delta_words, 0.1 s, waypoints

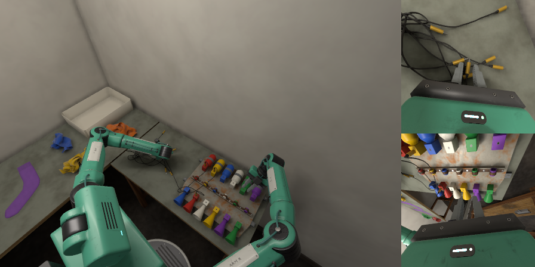R 255 951 452, -49 85 -20, 78 32 -54, 22. L -247 1118 777, -26 82 51, 89 -1 46, 24. Base. Camera 1145, 1 76 66, 100 -1 0

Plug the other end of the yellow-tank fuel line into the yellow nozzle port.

R right 0 L right 1 down 8 away 1 close 3 B500500500
